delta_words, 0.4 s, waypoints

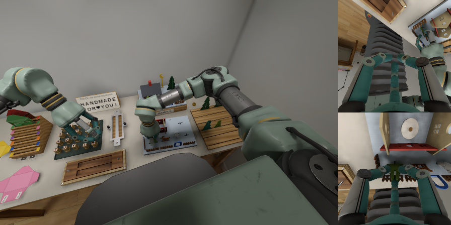R -89 618 304, 0 100 -4, 94 -2 -34, 23, tips 0 -19 146, 15 9 146, -18 11 146. L -275 426 220, 49 83 -28, 12 25 96, 14, tips 0 15 147, 13 -7 146, -13 -7 147. Base. Head -20 52. Camera 670, 0 79 61, 100 0 0

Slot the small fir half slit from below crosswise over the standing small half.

R right 49 up 69 away 14 cw 9 tipright 1 open 2t500499500i502501500m500499500 L right 0 tipaway 0t500501500i500500500m500500500 B500500500
